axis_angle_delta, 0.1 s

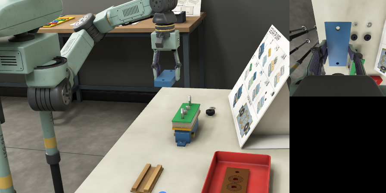R 548 223 996, 0 -1 -100, 100 1 0, 56. Base. Camera 920 -1076 1406, -31 89 -34, 95 31 -7

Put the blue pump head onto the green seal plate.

position: 2.7 -4.4 1.8; rotation: 0.38 -0.70 -0.61 0.2; gripper: 4.6
base: 0.0 0.0 0.0
